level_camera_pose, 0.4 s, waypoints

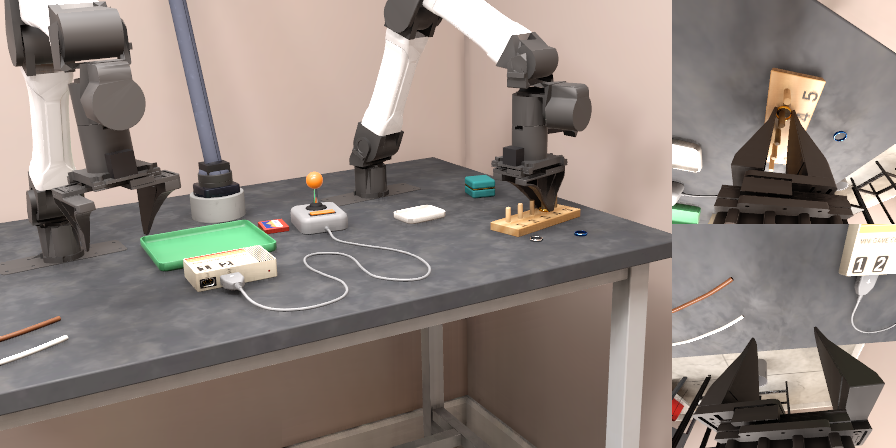R -292 287 981, 8 100 -1, 83 -6 55, 75. L 337 379 1346, 0 100 3, 60 2 -80, 20. Camera 406, -2 28 96, 100 5 0
R427572495508600499583494555075 L584595586500600503560502420020

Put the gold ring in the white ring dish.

L583585587501600502561501420010
